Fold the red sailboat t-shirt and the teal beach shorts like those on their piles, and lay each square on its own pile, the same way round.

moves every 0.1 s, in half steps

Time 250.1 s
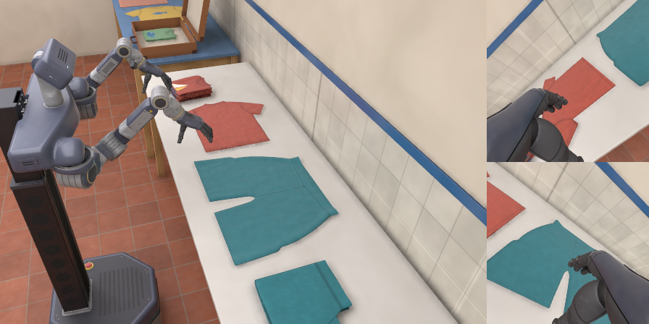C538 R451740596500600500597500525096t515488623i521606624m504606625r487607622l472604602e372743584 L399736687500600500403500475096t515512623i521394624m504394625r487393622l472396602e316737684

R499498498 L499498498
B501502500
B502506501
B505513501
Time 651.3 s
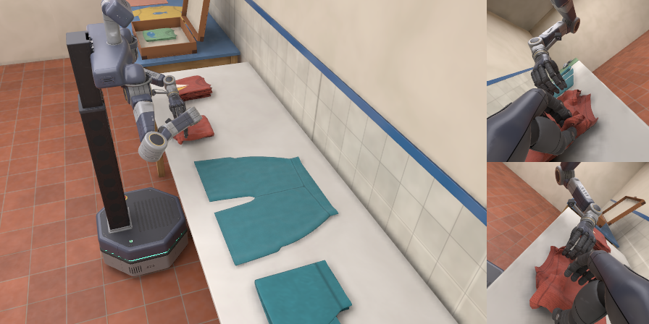C538 R427790684493598520468478592054t515512624i521582625m504582625r487582622l472585609e413738580 L412801722517585450472553580002t517458622i521440626m504442625r488447622l473446609e329765799

R497494501492500498500
hold
R498498499498500499500
hold
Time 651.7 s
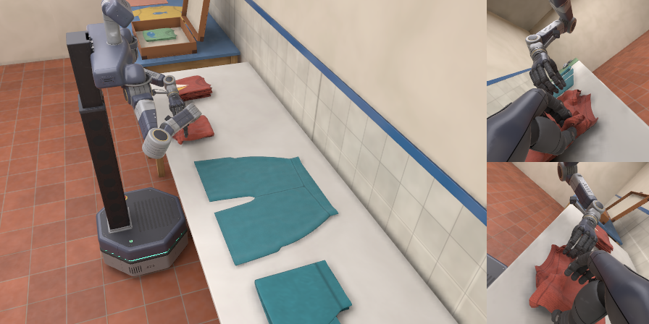C538 R427790684494598517468482593058t514510624i521583625m504583625r487584622l472586609e416735580 L412801722517585450472553580002t517458622i521440626m504442625r488447622l473446609e329765799

hold
R496502505t501499500i500501500m500501500r500501500
R494504511498500499500t501498500i500503500m500502500r500503500l500501500 L499500502
R491506514496500499500t500498500i500502500m500502500 L499502502
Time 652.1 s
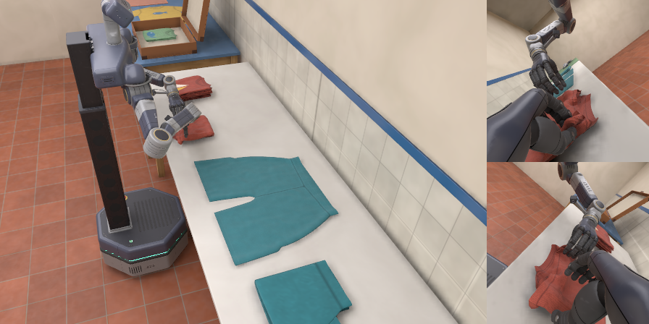C538 R427790685494599516468483593059t515510624i521584625m504584625r487584622l472587609e418735581 L412801722517585450472553580002t517458622i521440626m504442625r488447622l473446609e329765799

R491508514t500497500i500503500m500503500r500503500l501500501 L497502501
R492510512496500499500 L497502501
R494510511t500497500i500502500m500502500r500502500l501501500 L497504501
R496512507496500499500l500503499 L497504501
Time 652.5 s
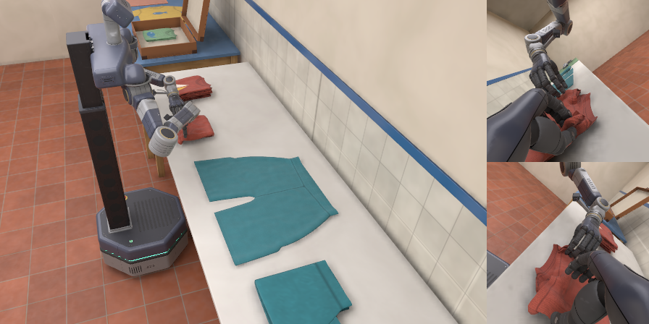C538 R425792688495599513468486594065t515507624i521587625m504587625r487588622l473588610e423735583 L412801722517585450472553580002t517458622i521440626m504442625r488447622l473446609e329765799

R497514503t500499500 L497502503
R497516501 L497502503
R497518501 L497504501
R498520499
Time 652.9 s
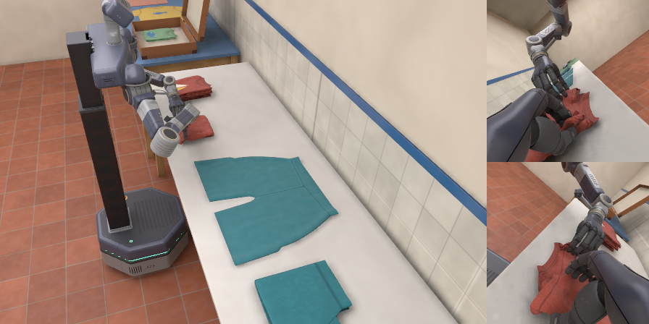C538 R425796688495599512468487594067t515506624i521588625m504588625r487588622l473589609e424737584 L412802723517585450472553580002t517458622i521440626m504442625r488447622l473446609e328765799

R498520499 L499502502
R500518500
R498518499
R498516499
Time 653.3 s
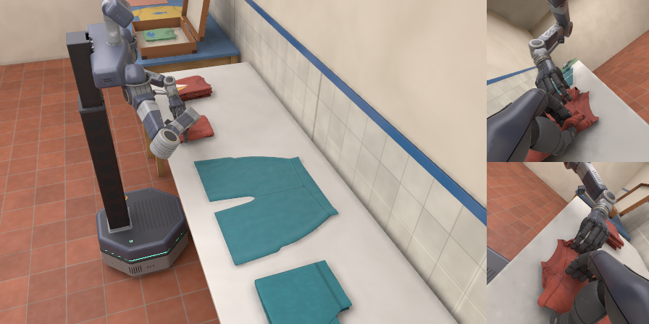C538 R425801688495599512468487594067t515506624i521588625m504588625r487588622l473589609e423739585 L412802723517585450472553580002t517458622i521440625m504442625r488447622l473446609e328765799

R498514499
R498514499e504500501
R498512499
hold
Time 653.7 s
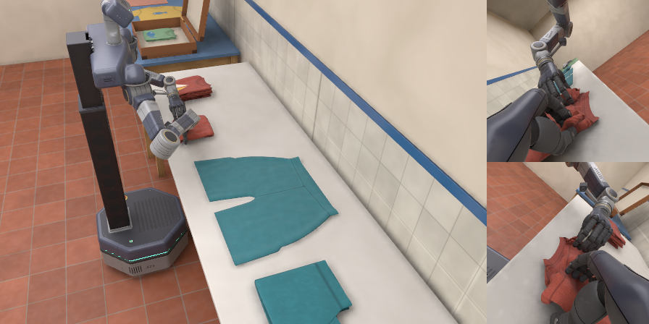C538 R425803688496599512468487594067t515505624i521588625m504588625r487589622l473589609e423740585 L412802723517585450472553580002t517458622i521440625m504442625r488447622l473446609e328765799

Rm501501500
hold
hold
hold
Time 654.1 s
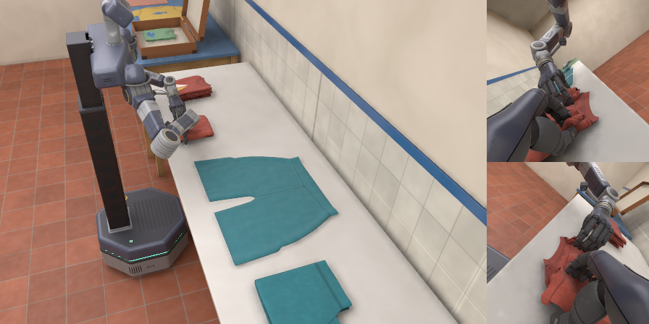C538 R425803688496599512468488594068t515506624i521588625m504589625r487589622l473589609e424740585 L412802723517585450472553580002t517458622i521440625m504442625r488447622l473446609e328765799

R501508498504500499500
R501508498506500500500t500502500i500498500m500497500r501498500l500499500
R498508499506500502500t500506500m500499500r501494500l500496500
R497510503t500512500i500495500m500497500r500494500l500496500
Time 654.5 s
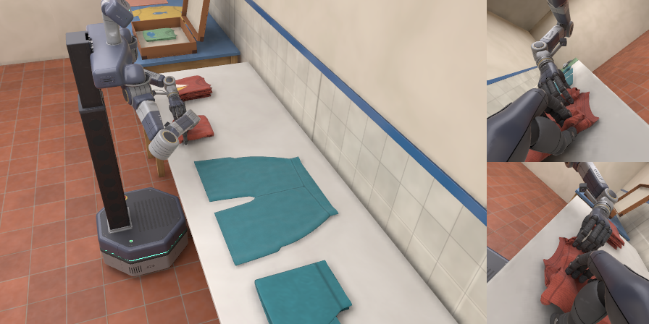C538 R425803688496599514468486594066t515506624i521586625m504588625r488585622l474584611e422740585 L412802723517585450472553580002t517458622i521440625m504442625r488447622l473446609e328765799

R498510506506500502500t501520499i500491500m500495500l499499499
R498510508t501521499r500498500l499501498
R496510507506500502500t501522497i500491499m500494499r500496500l499500498
R496508507506500502500t501517497i500490499m500492499r500493500l499495498
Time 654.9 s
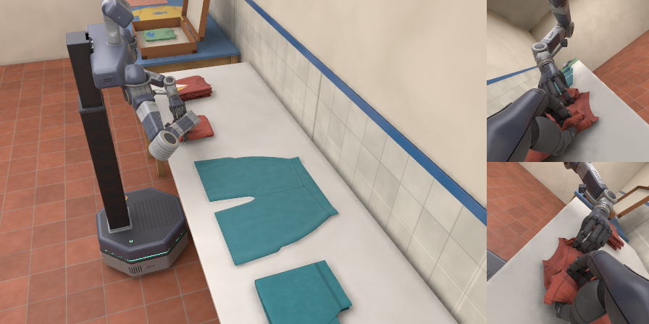C538 R425804689495599516468484593037t516527622i521576625m504582624r488580622l473581610e422742585 L412802723517585450472553580002t517458622i521440625m504442625r488447622l473446609e328765799

R496504505506500502500t500507499i500493499m500492499r500492500l499494499
R497502503506500502500t499501501m500494500r500494500l500495500
R497502503t499495502i500499500m500497501r500498500l500498500
R497502503504500501500t499491502i500501501l500501500
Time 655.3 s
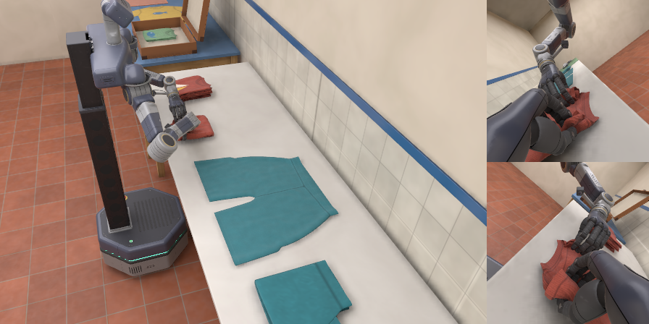C538 R424804691494598519468480593028t516530622i521572625m504575625r487574622l472575609e420744585 L412802723517585450472553580002t517458622i521440625m504442625r488447622l473446609e328765799

R497502503504500501500t499489502i500503501r500501500
R497504501504500501500t499492502i500500501m500497501r500499500l500499500
R497504501504500501500t499492502i500499500
R499506504506500502500t499495502i500496500m499496500r500497500l500496500
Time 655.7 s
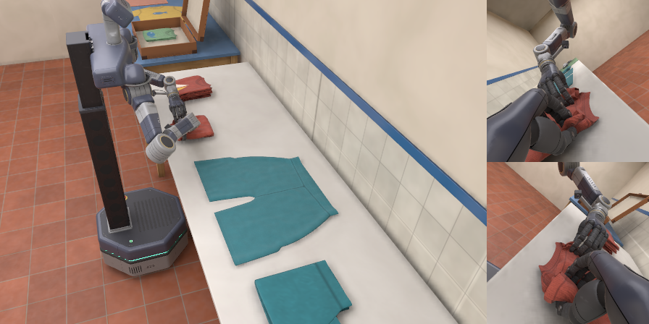C538 R424803692493597522468476592031t515526623i521572626m504573626r488573622l472575609e419745585 L412802723517585450472553580002t517458622i521440625m504442625r488447622l473446609e328765799

R499506504506500502500t500500501i500497499m500499499r500494500l500494500
R499508504506500502500t500510498i500493499m500497499
R498510506508500502500t501518495i500490498m500495499r500496500l500496500
R496508505510500503500t501518495i500490498m500495499r500498500
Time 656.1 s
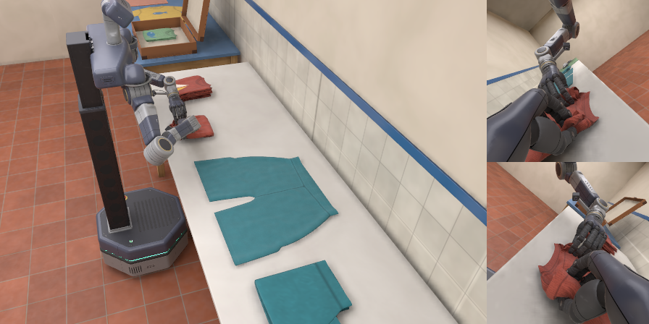C538 R424804693491596527469472591014t516537621i521564624m504568624r488567622l472569609e416748585 L412802723517585450472553580002t517458622i521440625m504442625r488447622l473446609e328765799

R497502503511500504500i500492498m500495499r500497500l500497500
R497502503511500504500t501508498i499493498m500495499r500496500l500496500
R497502501511500504500i499493498
R497502501511500504500t501507498m500496500r500497500l500497500
